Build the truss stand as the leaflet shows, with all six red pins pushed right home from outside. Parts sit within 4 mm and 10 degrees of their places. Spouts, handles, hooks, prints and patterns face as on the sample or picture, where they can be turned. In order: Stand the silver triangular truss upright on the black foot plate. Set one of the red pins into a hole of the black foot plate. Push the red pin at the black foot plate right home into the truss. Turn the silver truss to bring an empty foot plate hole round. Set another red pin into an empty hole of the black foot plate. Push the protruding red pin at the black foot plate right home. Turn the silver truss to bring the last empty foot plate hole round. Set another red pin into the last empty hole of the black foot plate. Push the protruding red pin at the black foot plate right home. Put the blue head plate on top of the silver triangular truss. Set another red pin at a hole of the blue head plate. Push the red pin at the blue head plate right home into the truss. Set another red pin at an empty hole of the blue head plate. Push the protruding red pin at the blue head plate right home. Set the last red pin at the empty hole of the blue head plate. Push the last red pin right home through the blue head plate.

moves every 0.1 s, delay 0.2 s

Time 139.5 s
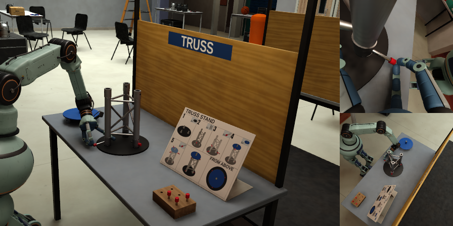C519 R417686649532556423413485453074t500385624i509505647m491505647e383576654

R502500500501500500500t500538523i495497500m504498500
R504500500
Rm500500499
R501501499t500521507i495497497m506494496
R499501497500500500500t500520506i492496495m509492494
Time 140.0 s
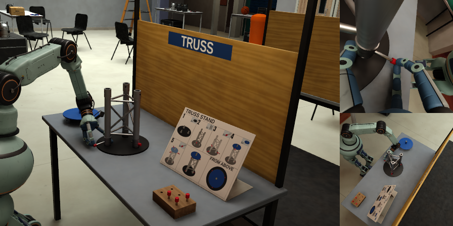C519 R418686649532556424413486452057t500408641i506503648m492508648e383576654

Rt500519505i493497495
R499500498500499500500t500518505m508496496
R501499499500498501500
R502499500t500514504
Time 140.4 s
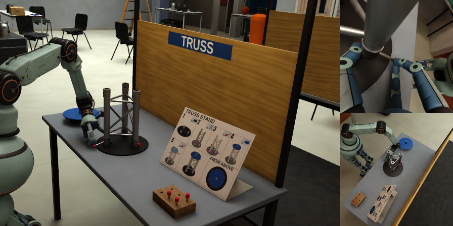C519 R419686650534557425414486451046t500418644i504499645m493502646e383576654

R503499501500499501500t500512503i493499496m508497495
R503499501500499501500t500512503m508496495
R503498502499498501500t500515502i487496494m514493494
R503499501499498501500t500516501i486496494m515493493
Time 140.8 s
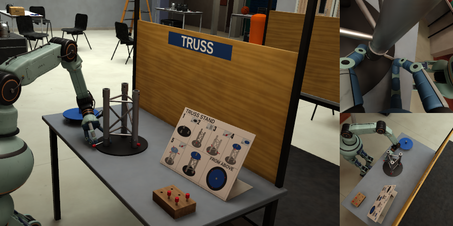C519 R420685651535558426415485449041t500426647i505498645m494501645e384575653

R503499501500497501500t500515501i485496493m516493492
R504499500500497501500t500516500i484496491m517493490
R503499500500497501500t500515500i484497490
R502499500t500514500i483497490m518493489
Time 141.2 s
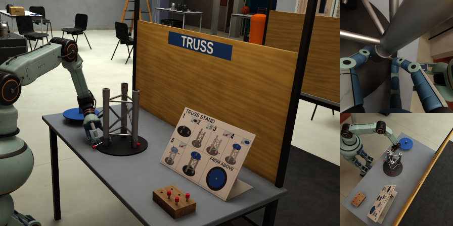C519 R423685651536558427418483446036t500436647i504494645m495498646e384575653

Rt500514500i483497489m518494488
Rt500513500i483497489m518494487
Rt500514500i482497488m518493487
Rt500514499i482497487m518493486
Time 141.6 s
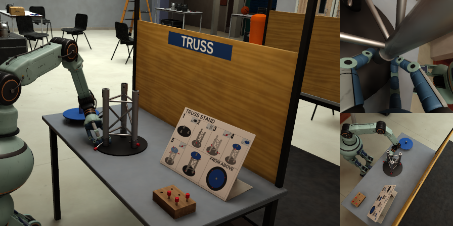C519 R423685652537558428419482444033t500441647i504491644m496497645e385575653

Rt500487500i508514503m492509502
Rt500484498m492509502
Rt500481497i507514504m493508502
Rt500487498i503506502m497503501
Rt500495500m500501500
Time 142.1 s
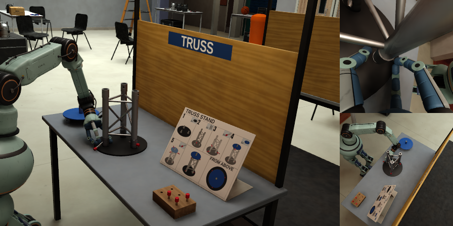C519 R423685651537558428419483444044t500430646i509501645m491504646e384575653

Rt500501501i499501500
Rt500504501m501500500
hold
Rt500502501i499500500m501500500
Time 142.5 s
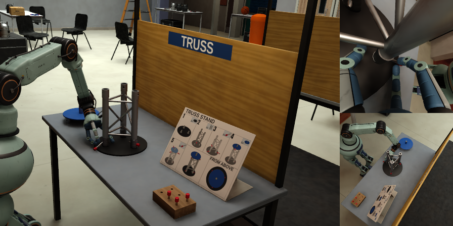C519 R423685651537558428419483444050t500423646i510505647m490505647e384575653

hold
Ri498500500m501500500
hold
Ri499500500
R499499501
R498498502
R495495505
R491491510
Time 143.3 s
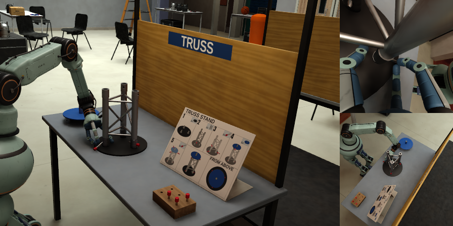C519 R423685652537558428419483444047t500425647i509505647m491505647e384574653

R488486516
R486482521
R487482521
R490486517
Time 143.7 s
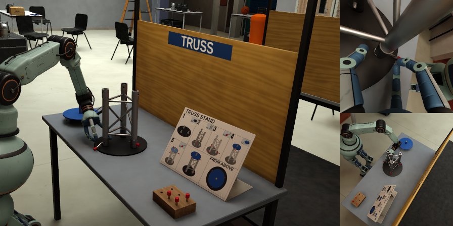C519 R420681656537558428419483444047t500425647i509505647m491505647e381573654

R494492510
hold
hold
R500500500
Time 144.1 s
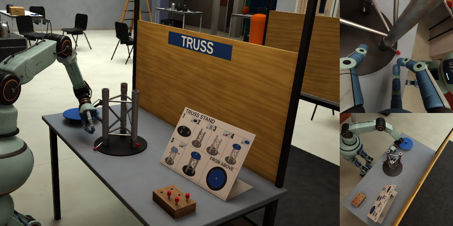C519 R415675663537558428419483444047t500425647i509505647m491505647e377571655

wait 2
R499501501501500496500
R497502501503499492500
R494503502506499486500
R493504502509500480500
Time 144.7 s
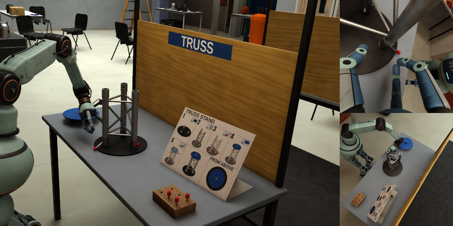C519 R415675664539558428418485444047t500425647i509505647m491505647e377572655

R492505502512500475500
R492506500514500471500
R493506498516499470500
R493505497518499471500
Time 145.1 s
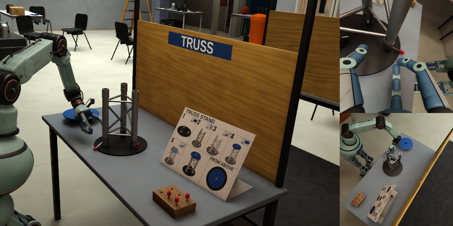C519 R412677665558551437420522444047t500425647i509505647m491505647e369572658

R494504494520499474500
R495505491522498475500
R496505488525497478500
R497504486528496482500
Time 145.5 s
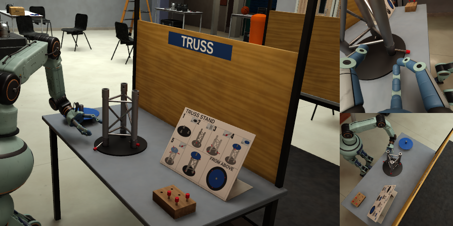C519 R410678663578538450439566455047t500425647i509505647m491505647e362575660

R498504483530496486500
R498504481531495490500
R498503481532495494500
R498502479533494498500
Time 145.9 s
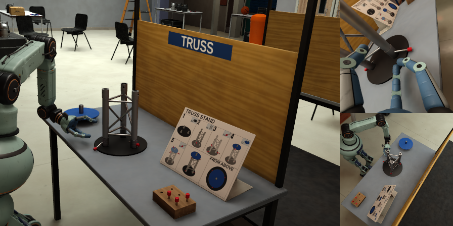C519 R409680658589533467460590482047t500425647i509505647m491505647e359575660

R499501479532495502500
R500500480532496505500
R501501481532496507500
R500503483531496509500
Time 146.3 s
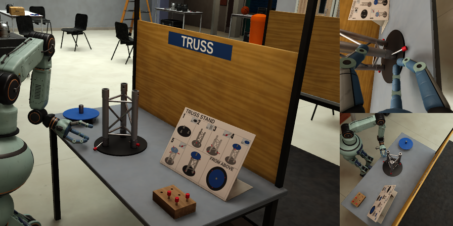C519 R408681649592540495463589529047t500425647i509505647m491505647e360569659

R500507486527497511500
R500510488523497511500
R500511492517498508500
R499510495511499505500
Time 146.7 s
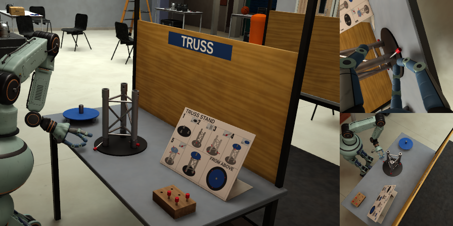C519 R408683642585549519451563560047t500425647i509505647m491505647e368572658

R499506498506500502500
R500502500502500501500
hold
hold
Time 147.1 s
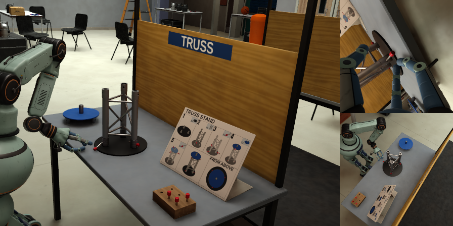C519 R408687641582550527446551567047t500425647i508505646m491505647e371577658

hold
R503501501t500515500i496498500m504497500
R506503502500500499500
R511505504501500499500t500514500i496498500m505497500
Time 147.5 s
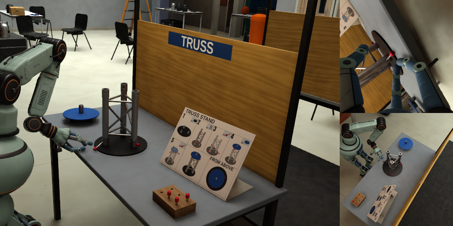C519 R408687641582551527446551567047t500426647i508505646m491505647e371577658

R514507506501499499500t500509500
R516508506501499499500t500508500i498500500
R515508506501499499500t500506499
R517510507t500505500
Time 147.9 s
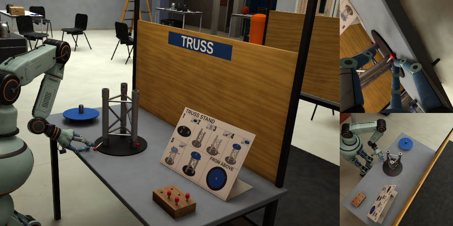C519 R412688642582550528446551567030t500443647i503500646m491503649e376578657

R514510506t500505500
R511510505501500497500t500505500
R509509504t500505500
R508508504t500505500
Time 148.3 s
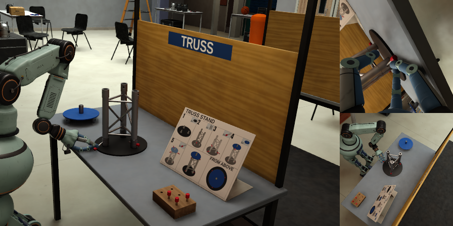C519 R417690644581551528445550567028t500451647i495493641m493505649e382577655

Rt500505500
Rt500505500
Rt500505500
Rt500505500
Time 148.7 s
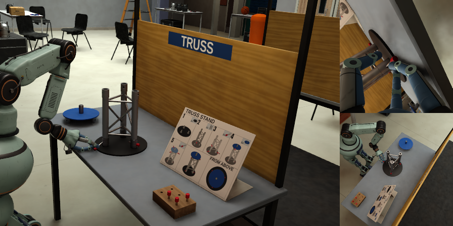C519 R418690644581552528445550567025t500457647i494492641m494505649e383577654

Rt500505500
Rt500505500
Rt500506500
Rt500505500
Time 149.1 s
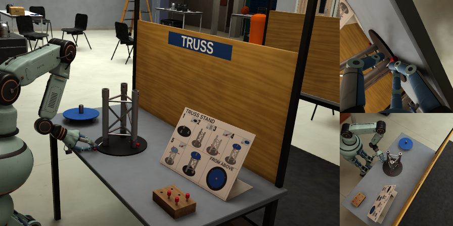C519 R418690644581552528445550567021t500462647i494492641m494505649e383577654

Rt500506500
Rt500506500
Rt500506500
Rt500506500
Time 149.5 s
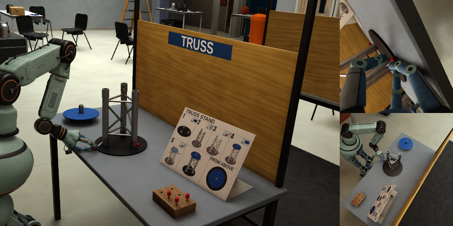C519 R418690644581552528445550567016t500470647i494492641m494505649e383577654

Rt500506500
Rt500506500
Rt500506500
Rt500506500
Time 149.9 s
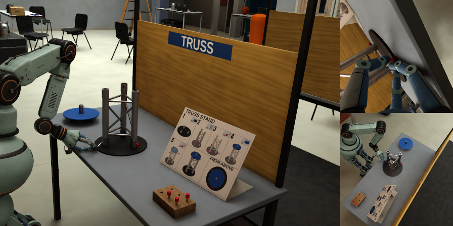C519 R418690644581552528445550567011t500477647i494492641m494505649e383577654

Rt500506500
Rt500505498i502505503m509494495
R504507503501501497500t500509495i496502499m515490490
R504506504500503498500t500515491i490498493m521486484
R502504505500504500500m519487485
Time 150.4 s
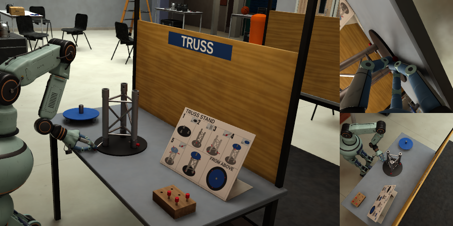C519 R418690644581551528445550567008t500481647i493492640m496505648e383577654

R501503505498505502500m517487487
R500502506497506504500t500514494i498501499m516488487
R500502506497507505500m515487487
R500501506497507505500
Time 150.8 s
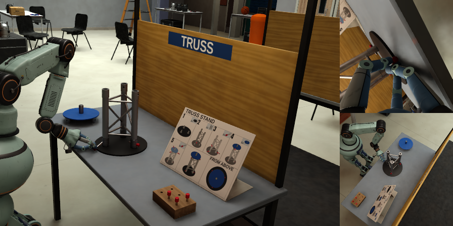C519 R418690645582553521449551569010t500482645i484490634m500503646e380573655

R499501506497506505500
R499500506497506506500
R499500506496507506500
R499499506496507506500
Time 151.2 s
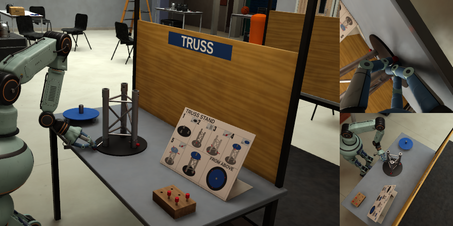C519 R418690646580559510453551572010t500483645i484490634m500504646e378566653

R499499506496506506500
R500499506497506505500t500511495m515484485
R500498506497506505500t500509496i502501502m512485487
R500498506497506505500t500505498i506503505m506487492
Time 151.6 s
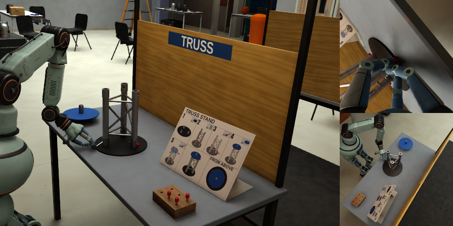C519 R417690647576565500457551574010t500485645i484491634m501505646e377562652

R500498505497505505500
R500499504498504503500t500507497i503502503m505486493
R500499503499502502500t500508497m505485493
Rt500505498i505505505m500488497
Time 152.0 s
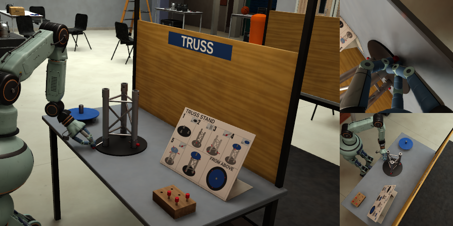C519 R417689649571570490460551576009t500484645i486491636m503505644e376558650

R501500502t500503499i508506507m497491499
Rm500496499
hold
R500501500t500494499i503505502m494500501
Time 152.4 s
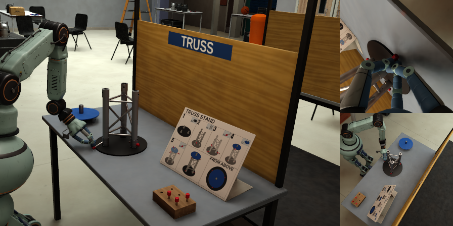C519 R417689649569571488460551576007t500486644i487489636m503502644e376557650

Rt500490502
Rt500486504
Rt500486504i505504503m494501501
Rt500486503i505504504m495501501
